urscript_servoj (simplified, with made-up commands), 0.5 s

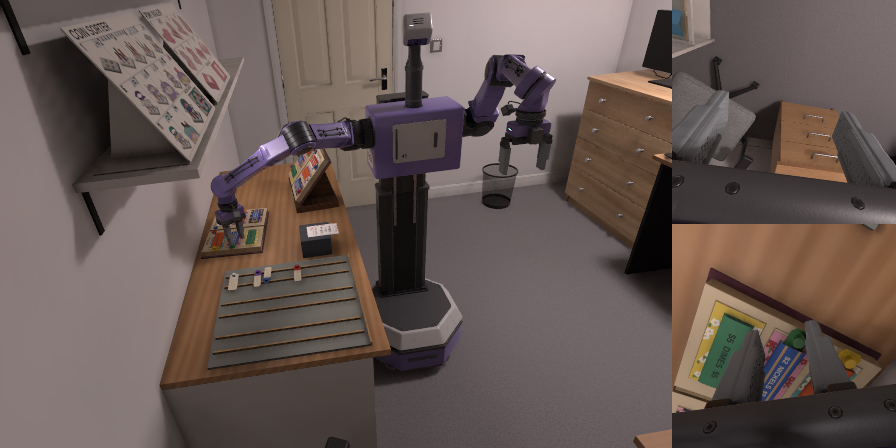R joints 114 36 -69 88 83 -67 52, 191 -717 76, 0 0 -100, 57 -82 0, 38. L joints 144 -4 15 54 30 -109 49, 589 138 410, 0 0 -100, 0 100 0, 94. Torso joints 738. Base. Camera 1563 -453 884, -86 7 -51, 13 99 -8
right: servoj([1.9957, 0.6219, -1.2023, 1.5288, 1.4547, -1.1718, 0.9024])
right: rq_move(152)
left: servoj([2.5083, -0.0710, 0.2557, 0.9404, 0.5207, -1.9107, 0.8639])
left: rq_move(0)
set_torso([0.738])
set_base([0.000, 0.000, 0.0000])

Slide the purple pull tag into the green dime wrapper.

right: servoj([2.0078, 0.5180, -1.1462, 1.5685, 1.4186, -1.1385, 0.2444])
left: servoj([2.5079, -0.0707, 0.2554, 0.9423, 0.5194, -1.9073, 0.8621])
set_base([0.000, 0.000, -0.0004])
